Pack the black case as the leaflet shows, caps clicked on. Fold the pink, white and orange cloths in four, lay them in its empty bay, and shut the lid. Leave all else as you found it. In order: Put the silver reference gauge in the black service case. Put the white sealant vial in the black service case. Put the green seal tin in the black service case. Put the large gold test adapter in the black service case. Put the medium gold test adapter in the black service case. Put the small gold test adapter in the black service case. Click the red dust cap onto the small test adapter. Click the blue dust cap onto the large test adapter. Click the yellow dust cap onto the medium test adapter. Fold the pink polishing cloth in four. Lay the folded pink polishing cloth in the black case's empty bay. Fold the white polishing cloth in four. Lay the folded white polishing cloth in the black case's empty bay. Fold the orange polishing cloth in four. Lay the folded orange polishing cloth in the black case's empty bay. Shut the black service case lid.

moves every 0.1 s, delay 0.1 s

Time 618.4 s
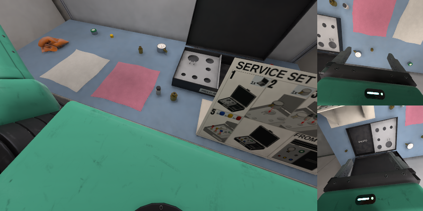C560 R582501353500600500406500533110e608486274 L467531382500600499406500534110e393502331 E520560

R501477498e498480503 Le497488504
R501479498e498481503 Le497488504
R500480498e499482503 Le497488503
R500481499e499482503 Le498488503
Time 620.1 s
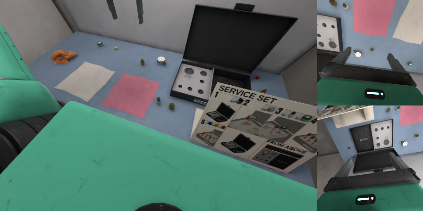C560 R582501353500600500406500533110e609487273 L467552382500600499406501534110e388511332 E520560

E519442
E522433
E517448
hold
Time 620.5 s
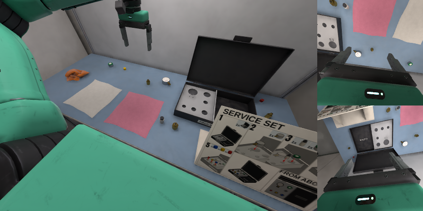C547 R591505343500600500409500541110e611491262 L478556380500600499409501541110e396515337 E524547

hold
hold
hold
hold
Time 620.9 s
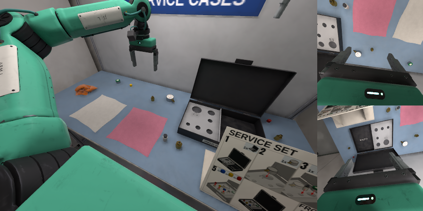C543 R593506340500600500410500543110e612493258 L481558380500600499410501543110e399517339 E526543

hold
L503501500500499500500
L506505503500496500496
L510511509500493500500
L515516513500490500497
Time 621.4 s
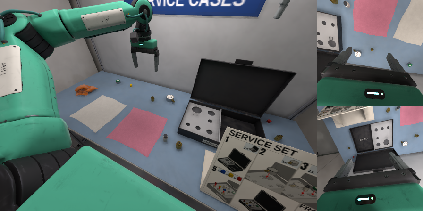C543 R593506340500600500410500543110e612493258 L484560383500600499408501538106e401517340 E526543

L520520516501487500500
L522522518501485500496
L522523519501485500500e527502513
L522523519500485500496e529502512
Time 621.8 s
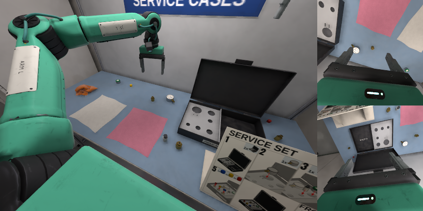C543 R593507340500600500410500543110e612493258 L493571391500600499402500517099e411518345 E526543

L522523519500485500500
L522524519501485500496
L523524520501485500500
L522523519501485499497
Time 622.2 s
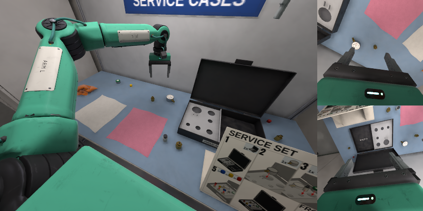C543 R593506340500600500410500543110e612493258 L501580399500600499400500497091e420520349 E526543

R500499498 L522523519501485499500
L522523519501485500496
L522523519501485500500
L522523519501485500496e536514507
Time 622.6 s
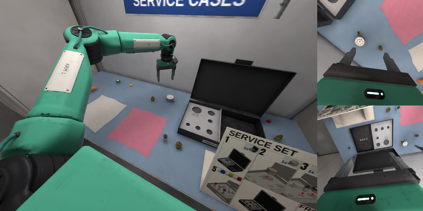C543 R593506340500600500410500543110e612493258 L512592409500600499404500471084e437527355 E526543

L520525517501485500500e535515506
L517527515501486500500
L512532511501491500500
L508536507
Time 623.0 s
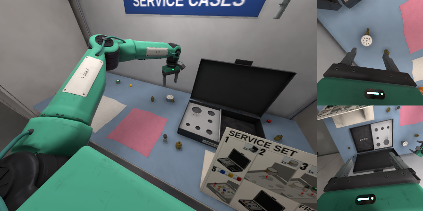C543 R593507340500600500410500543110e612493258 L520606416499600500412499453080e449534357 E526543

L503535503
L500531500
L499521498
L500512498
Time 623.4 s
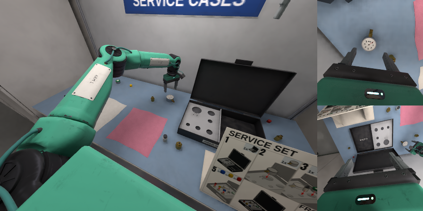C543 R593507340500600500410500543110e612493258 L521619417499600500412499453080e451541358 E526543

L500504499
L500501499
hold
hold
hold
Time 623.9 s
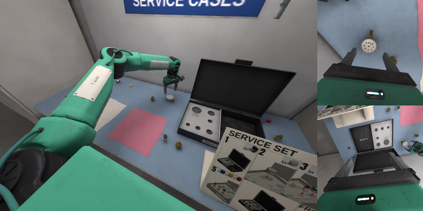C543 R593507340500600500410500543110e612493258 L521621417500600500412500453080e451543359 E526543

hold
L499498498
L499497497
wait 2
L499499499
hold
L500501499
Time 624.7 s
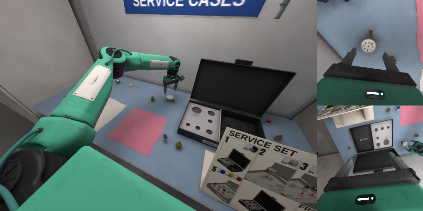C543 R593507340500600500410500543110e612493258 L521620417500600500412500453080e450542359 E526543

L500503499
L500508499500499499500
L501514499
L501518500500500500497
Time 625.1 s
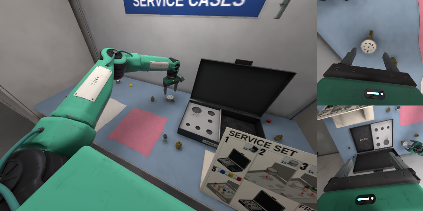C543 R593507340500600500410500543110e612493258 L521624417500600500412500452080e450543359 E526543

L501519500e512512501
L501520500
L501519500500499500500
L500515500
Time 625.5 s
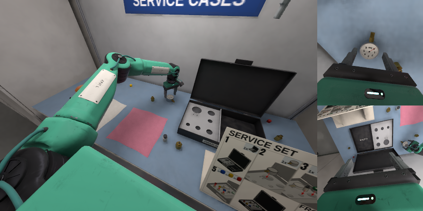C543 R593506340500600500410500543110e612492258 L521633418500600500412500452077e454549359 E526543

L500510499
L500504499
L500500499
hold
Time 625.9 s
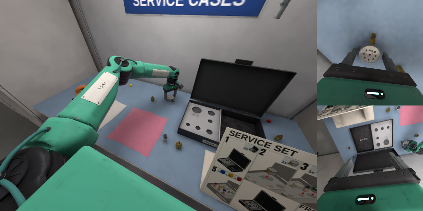C543 R593506340500600500410500543110e612492258 L522637418500600500413500451077e454551359 E526543

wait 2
L500499499500500500493
hold
L500499498500500500493
L499499498500500500493
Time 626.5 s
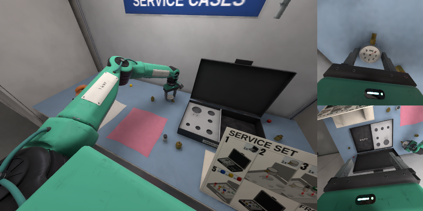C543 R593506340500600500410500543110e612492258 L522637418500600500413500451066e455551359 E526543

L499499499500500500493
L499499499500500500493
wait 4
L500494499501501500500
L500488499
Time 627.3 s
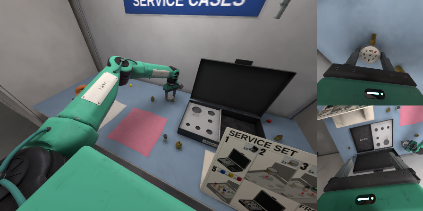C543 R593506340500600500410500543110e612493258 L522637418500600500412500452062e454551359 E526543

L500478499500503500500
L500469497500504500500
L501463494500505500500
L503463490500507500500
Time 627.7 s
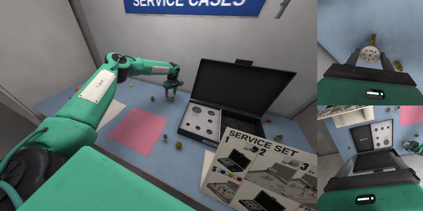C543 R593506340500600500410500543110e612492258 L522627417500600500410500456062e452544359 E526543

L505472486500511500500
L507483483500514500500
L508491481500516500500e501492498
L509495478500516500500
